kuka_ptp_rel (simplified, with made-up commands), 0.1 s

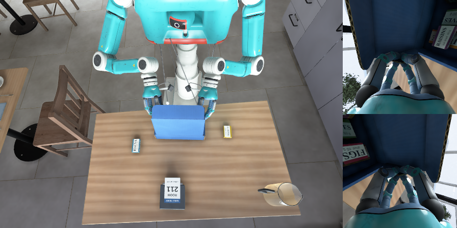R joints 42 31 -46 120 6 -83 116, 525 -109 168, 82 15 -55, 43 -80 43, 2, tips 0 -9 124, 9 0 123, 0 6 123, -7 0 123. L joints 32 16 -33 119 -2 -86 96, 523 104 168, 81 -14 -56, -43 -79 -43, 1, tips 0 8 124, 9 0 123, 0 -7 123, -8 0 122. Torso joints 392. Base. Camera 860 60 918, -41 -12 -90, -9 99 -9

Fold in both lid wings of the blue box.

R: PTP_REL {A1 -2.22, A2 0.10, A3 -1.93, A4 0.81, A5 -6.27, A6 2.02, A7 1.36}
R: GRIP(0.0)
L: PTP_REL {A1 -2.60, A2 0.60, A3 -2.10, A4 0.86, A5 -4.96, A6 3.77, A7 1.42}
L: GRIP(0.0)
L: SET_ring({ring_x 0.0, ring_y 0.0, ring_z 1.0})
